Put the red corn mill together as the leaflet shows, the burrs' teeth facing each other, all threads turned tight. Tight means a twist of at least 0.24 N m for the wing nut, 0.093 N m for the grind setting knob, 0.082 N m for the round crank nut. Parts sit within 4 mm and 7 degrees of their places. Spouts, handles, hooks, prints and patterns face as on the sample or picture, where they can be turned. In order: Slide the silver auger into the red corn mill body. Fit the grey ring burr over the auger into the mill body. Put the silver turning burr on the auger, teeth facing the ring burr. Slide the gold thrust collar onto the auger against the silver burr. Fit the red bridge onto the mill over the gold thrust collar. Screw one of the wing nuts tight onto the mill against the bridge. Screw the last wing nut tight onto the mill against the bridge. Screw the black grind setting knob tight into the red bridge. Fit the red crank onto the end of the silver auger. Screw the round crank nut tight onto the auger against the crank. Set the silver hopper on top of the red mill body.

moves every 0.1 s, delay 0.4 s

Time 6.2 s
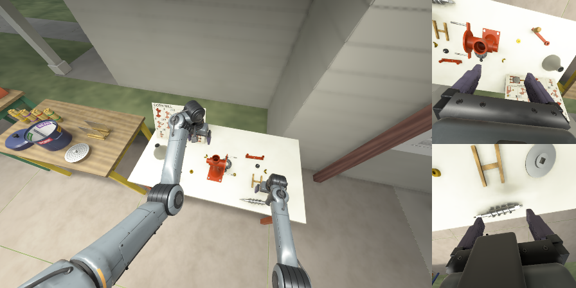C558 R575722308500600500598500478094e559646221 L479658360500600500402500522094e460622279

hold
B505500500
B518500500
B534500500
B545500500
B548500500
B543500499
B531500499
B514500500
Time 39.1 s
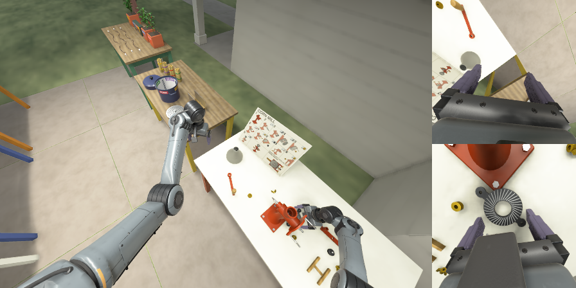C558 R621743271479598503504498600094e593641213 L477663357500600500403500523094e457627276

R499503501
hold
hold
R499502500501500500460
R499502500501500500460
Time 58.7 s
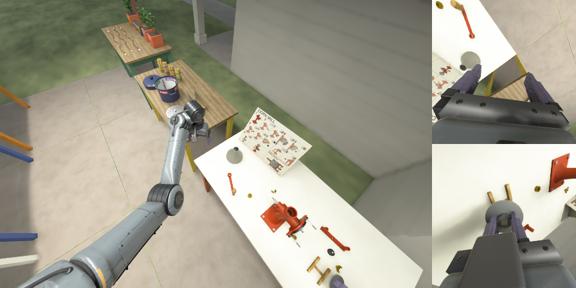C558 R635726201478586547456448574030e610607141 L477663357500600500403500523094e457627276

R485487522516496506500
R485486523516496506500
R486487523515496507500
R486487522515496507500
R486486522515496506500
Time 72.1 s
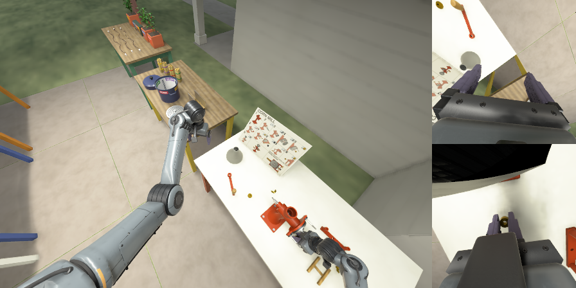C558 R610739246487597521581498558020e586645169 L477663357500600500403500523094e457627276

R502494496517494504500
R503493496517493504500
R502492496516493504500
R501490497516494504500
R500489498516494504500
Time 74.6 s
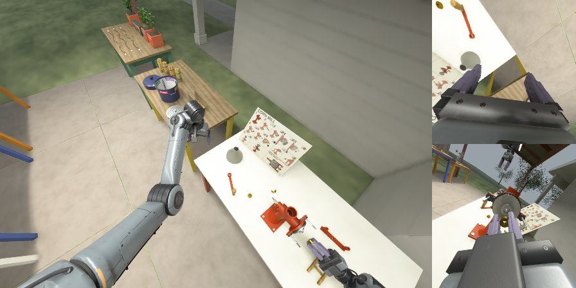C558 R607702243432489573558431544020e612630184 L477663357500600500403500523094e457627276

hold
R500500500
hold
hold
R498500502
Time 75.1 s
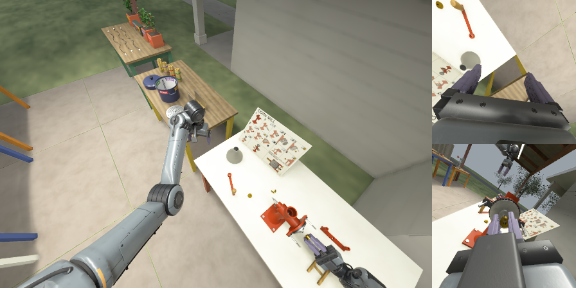C558 R604700246431485571558430541020e611630185 L477663357500600500403500523094e457627276

R496500504
R495500506501499501500
R494500507
R494500508
R495500506
R495500506
R496500506
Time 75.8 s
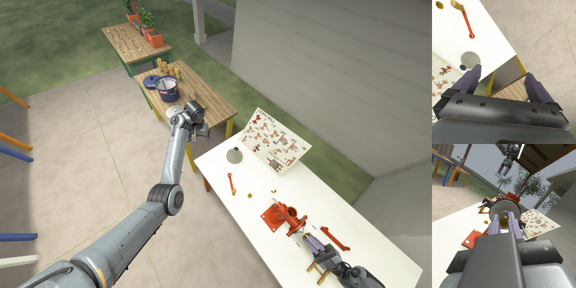C558 R603700248431485571558430542020e611631186 L477663357500600500403500523094e457627276

R497500504
R498500503
hold
hold
R498500502500500500524
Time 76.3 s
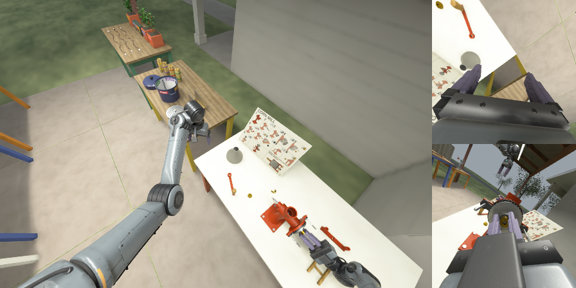C558 R600700251431484570558430541020e610631187 L477663357500600500403500523094e457627276

hold
hold
hold
hold
hold
hold
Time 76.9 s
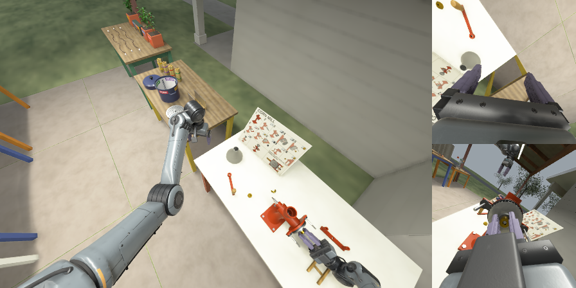C558 R599701252431485571558430541030e610631186 L477663357500600500403500523094e457627276

hold
hold
hold
hold
hold
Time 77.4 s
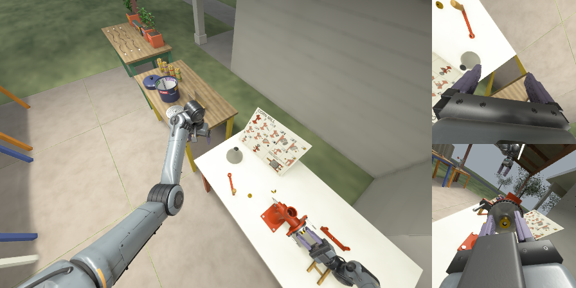C558 R599700252431484570558430541044e610631186 L477663357500600500403500523094e457627276

hold
R501500499
R503500498
R506501494
R510502489
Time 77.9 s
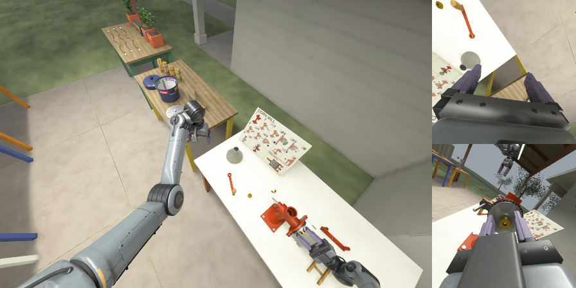C558 R599700252431485570558430541044e610631186 L477663357500600500403500523094e457627276

R516501485
R521497483
R522488485
R521478490e514484492
R518465498
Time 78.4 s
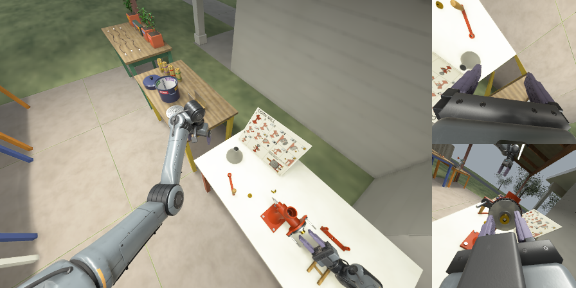C558 R603701248431484570558430542044e610631187 L477663357500600500403500523094e457627276

R514456504
R511457506
R509463506
R506473505
R504483503
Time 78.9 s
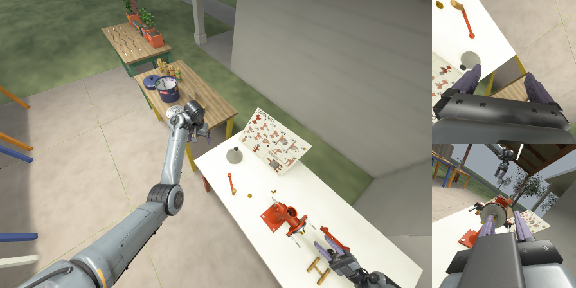C558 R613689244431485571558430541044e617624183 L477663357500600500403500523094e457628276

hold
R500498500
hold
hold
hold
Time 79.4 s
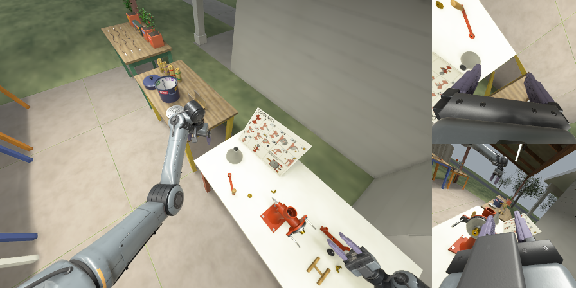C558 R617674246431485571558430542044e622615176 L477663357500600500403500523094e457628276

B499499496
B496495485
B492488468
B489483452
B486480441
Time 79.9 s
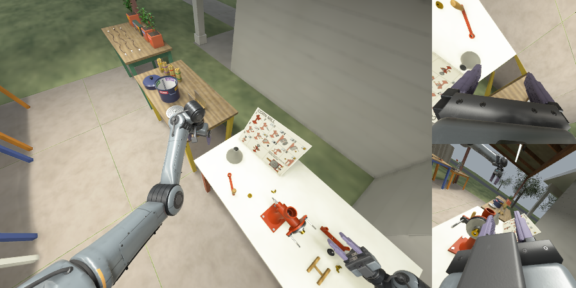C558 R617674246431484571558430541044e622614176 L477663357500600500403500523094e457628276

B484478437
B485479439
B487482447
B490487460
B495492477
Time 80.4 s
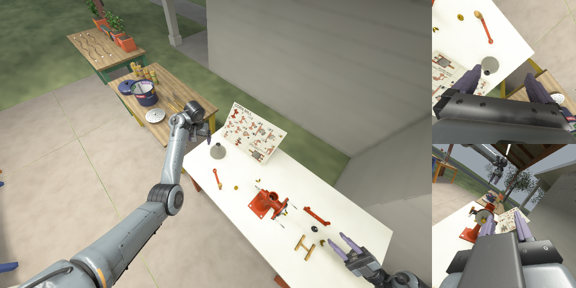C558 R618670241432485572559430540044e621611175 L480659354500600500403500525094e455624274

B498496490
B499495486
B497488469
B494481451
B492476440
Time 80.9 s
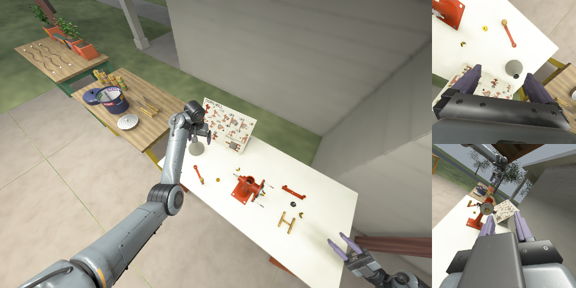C558 R623671246430485570557430542044e629611177 L482661355500600500402500522094e462625274

B492475437
B492476439
B493479447
B495484460
B497491477
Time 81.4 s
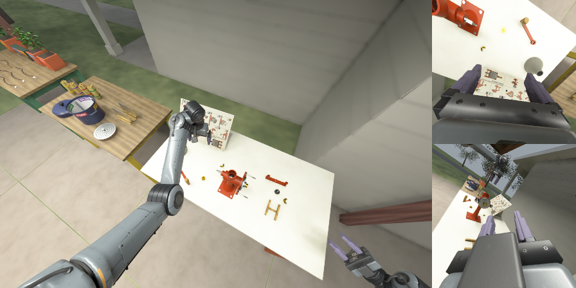C557 R626672242432485572559430541044e629613176 L488662355500600500403500525094e463626275

B499496489
B501494485
B501487469
B500480452
B500475441
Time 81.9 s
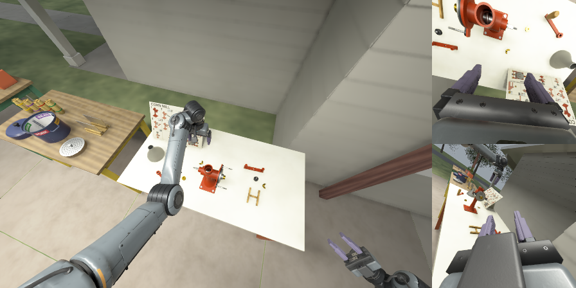C558 R614675242431485570558430542044e619615172 L474664352500600500403500523094e453629272

B500473437
B500473439
B500477447
B500483460
B500491478
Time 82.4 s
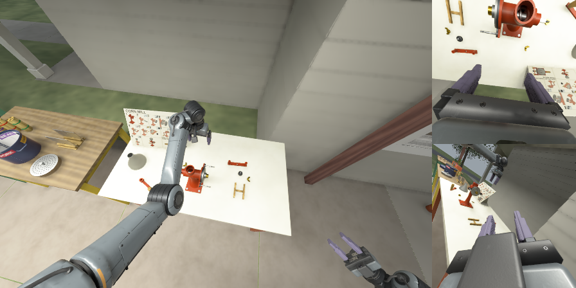C558 R624675247431485571558430541044e627615181 L485664359500600500403500524094e460628278

hold
hold
hold
hold
hold
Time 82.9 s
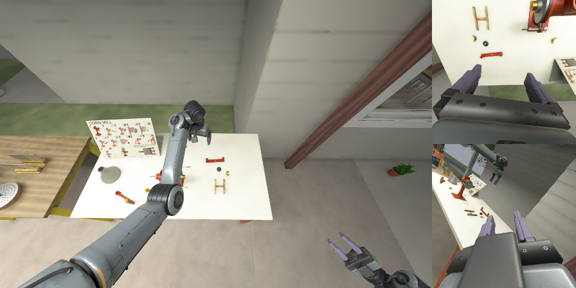C558 R616674244431485570558430542044e621614175 L476663355500600500403500523094e455628274

hold
hold
R500501500 L500501500
R500505500e500505500 L500505500e500505500
R500511500e500511500 L500511500e500511500
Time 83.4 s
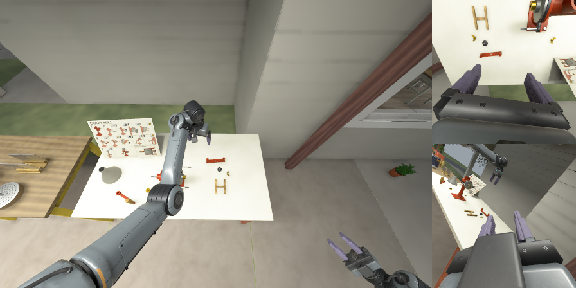C558 R619673248430484569557430542044e625614178 L478663356500600500402500522094e459627275

R500517500e500517500 L500517500e500517500
R500521500e500521501 L500521500e499520500
R500526500e499523502 L500526500e498522499
R500524500e499522501 L500524500e499521500
R500521500e500521500 L499520500e500521500
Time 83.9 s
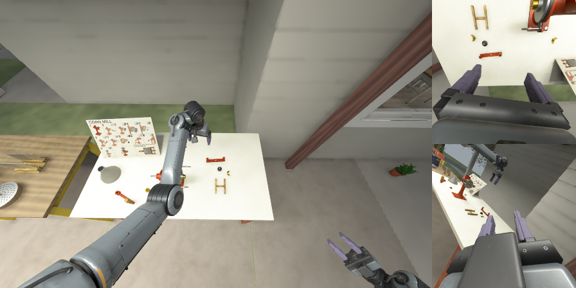C558 R620674246430485570557430542044e627614177 L479664355500600500402500522094e460627274

R500521500e500521500 L500520500e500521500
R500520500e500520500 L500521499e500521500
R500519500e500520500 L500520500e500520500
R500520500e500520500 L501519500e500520500
R500520500e500520500 L500520500e500520500
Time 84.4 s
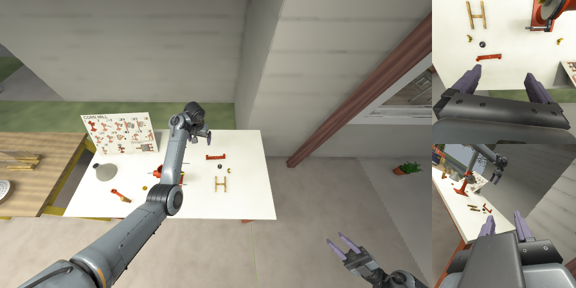C558 R616675248430484570558430542044e622613178 L475664357500600500402500522094e455626276

R500520500e500520500 L500520500e500520500
R500520500e500520500 L500520500e500520500
R500519500e500520500 L500519500e500520500
R500519500e500520499 L500519500e501520500
R500519500e500520499 L500519500e501520500
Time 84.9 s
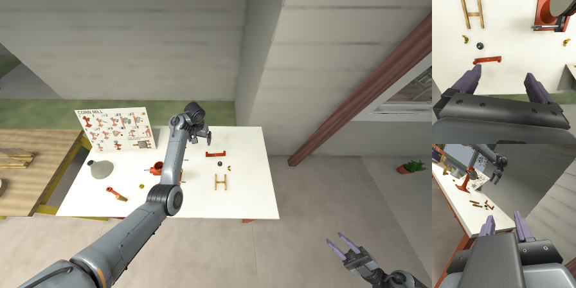C558 R620676244429484569557430543044e627615175 L478666352500600500402500521094e459628271

R500517500e501519498 L500516500e502519501
R500512500e501515498 L500511500e502516501
L500505500
hold
hold
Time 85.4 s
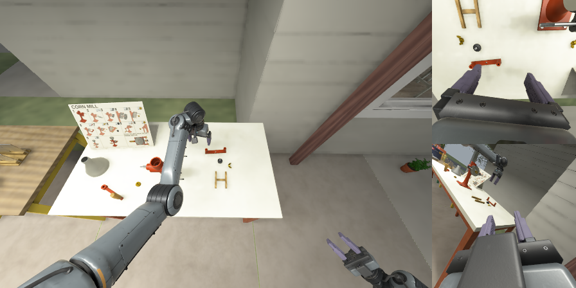C558 R618674242430484570557430542044e624613172 L477663350500600500402500522094e457626269

hold
L500501500
hold
hold
L503503502501501500466
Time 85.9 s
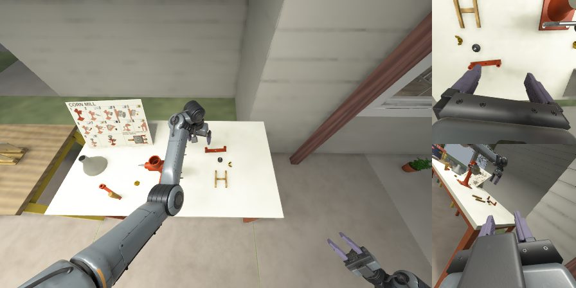C558 R620675246430484569557430542044e626616176 L479665354500600500402500522094e460629273

L507507504502501499500
L514512507504502498500
L521516509506504498500
L526521511508505498500
L530525512509506496500
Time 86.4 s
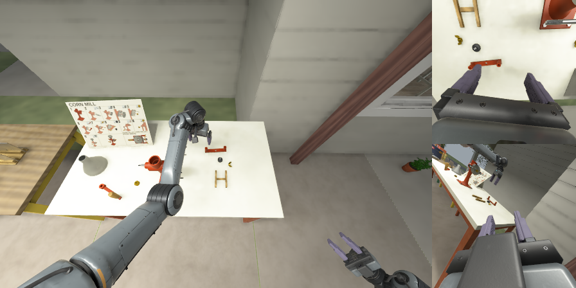C558 R620675246430484569557430542044e626616176 L480666355500600501403500522094e459629273

L532526510510506496500
L533526507510507496500
L533527504510507496500
L531526503510506496500
L528522501509505496500
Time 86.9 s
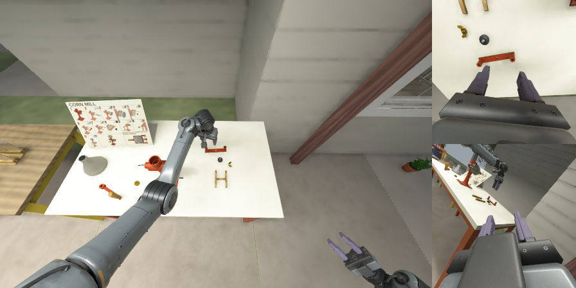C558 R620676246430484569557430542044e626616176 L493677360505599514405501531060e454629275

L524518499507505497500
L517513499505504498500
L511507499503502498500
L505503500
hold
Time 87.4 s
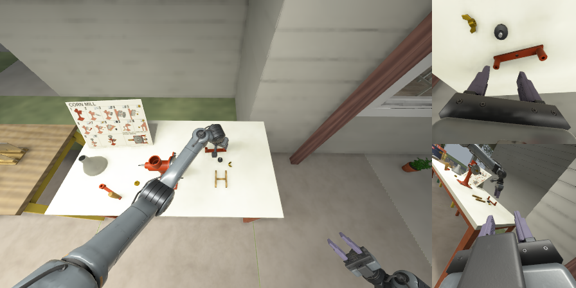C558 R620676246430484569557430542044e626616176 L509690362513595529409500541060e451631275

hold
hold
hold
hold
hold
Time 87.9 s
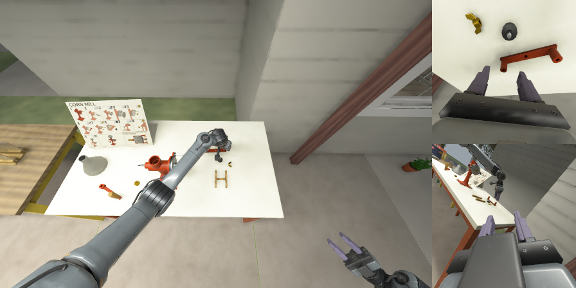C558 R620676246430484569557430542044e626616176 L513693362516593532410500543060e451631274

L500503501501500500482
L501507502
L502513503
L503516505
L503519506
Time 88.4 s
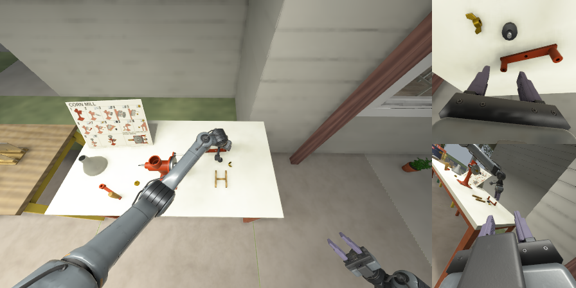C558 R620676246430484569557430542044e626616176 L513693362516593533410500543060e451631274

L503518506
L502515505
L502510504
L500506503
L500503501
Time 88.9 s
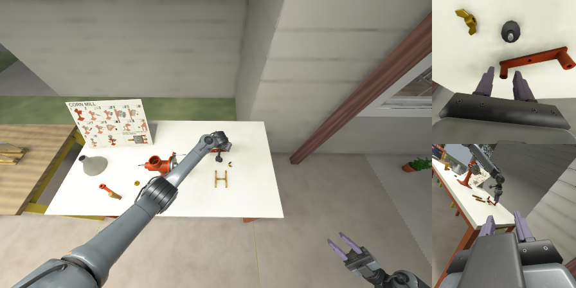C558 R620676246430484569557430542044e626616176 L514701365516593533410500543042e454628276

hold
hold
hold
hold
hold
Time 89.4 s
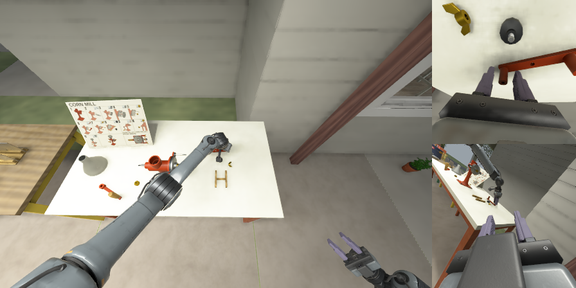C558 R620676246430484569557430542044e626616176 L515705366516593533410500543042e458624278

hold
L500500500500500500460
L500500500500500500460
L500500500500500500460
hold
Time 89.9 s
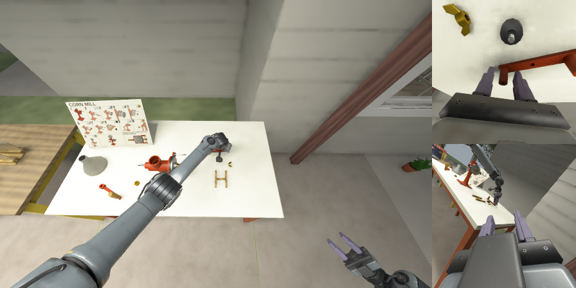C558 R620676246430484569557430542044e626616176 L515705366516593533410500543042e458624278

hold
L501500500500500500465
hold
L500500500
hold
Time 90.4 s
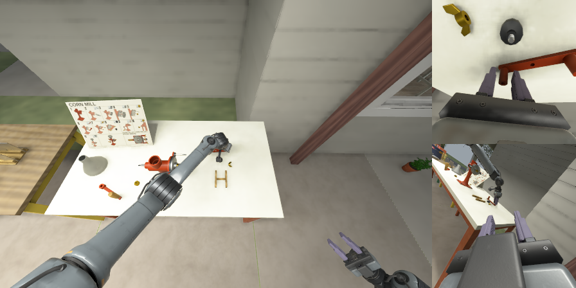C558 R620676246430484569557430542044e626616176 L515705366516593533410500543028e458624278

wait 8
L500498500
R499500501 L500494500
R495499503501499500500 L500486500500501500500
R489497507502497500500 L501477499501501500500
R479494514503495501500 L500468495503503498500
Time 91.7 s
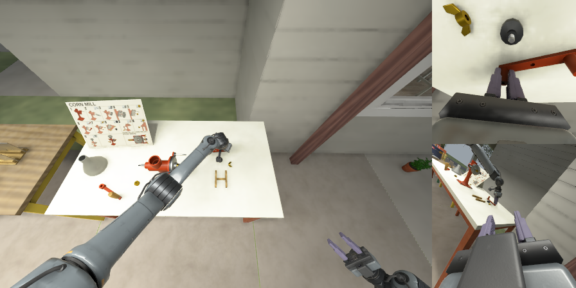C558 R620676246430484569557430542044e626616176 L515705366516593533410500543017e458624278

R470492520503493501500 L499464489504505495500
R462490524504491501500 L497463483506507493500
R458488527506490501500 L497464479509509492500e471526477
R456488529506489501500 L498465476510510491500e471524475
R456489529506489500500 L497467475510511490500
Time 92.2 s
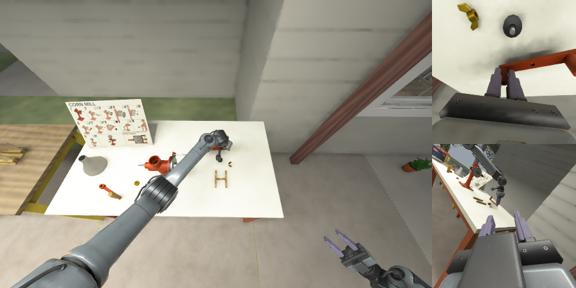C558 R615674249427482566556429543044e626617177 L515696365518592535411501545017e453629276

R456488529506489500500 L497468474510511489500
R456488528505489501500 L498470474510511489500
R456488528505489501500 L498471474510511489500
R457488528506489501500 L497472474510510490500
R457489529506490501500e490506539 L497473473510510490500
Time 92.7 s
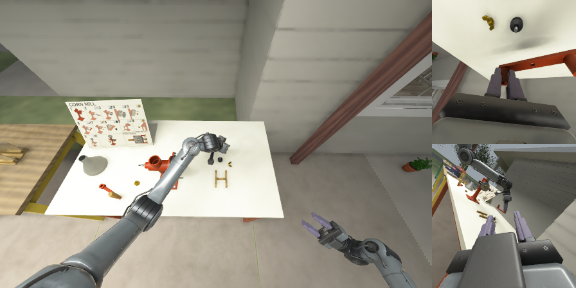C558 R592668264416475549549425545044e624622184 L514676353538581544420506560017e438643263

R457489528505490500500e488506542 L497474473510511489500
R457489528505489500500e487502544 L496476473510511489500
R458489528506489501500e486497546 L496478474510511490500
R458488528506490501500e482494548 L496479473510510490500
R457489528505490501500e478492550 L495480473510510490500
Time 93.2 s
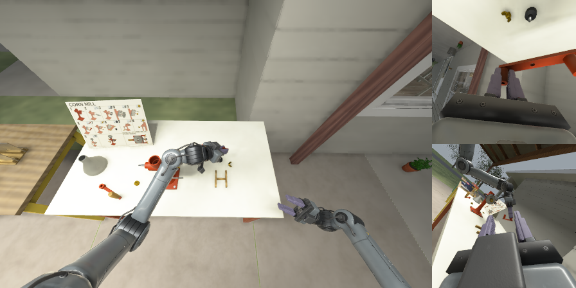C558 R568662279409469528541421547044e620626201 L512661338562562548435507575017e427650249

R457489528505489501500e475489551 L495481472511511489500
R457489529506489500500e470487551 L494483472511511489500
R458489529506490500500e464485549 L494484472510510489500
R458489527505490501500 L494485472510510490500
R462490524505491501500 L494487471510510490500
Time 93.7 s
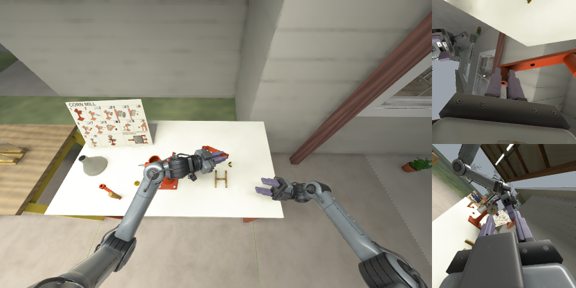C558 R544656294406466505533417545044e610624227 L510649323581540543452503588017e417653236

R468493521504492500500 L493489472510510490500
R478495515503494500500 L494491474509509491500
R486496510502497500500 L495493479508508492500
R494499504 L497495485505506494500
R499500501500500500500 L498497491503504496500
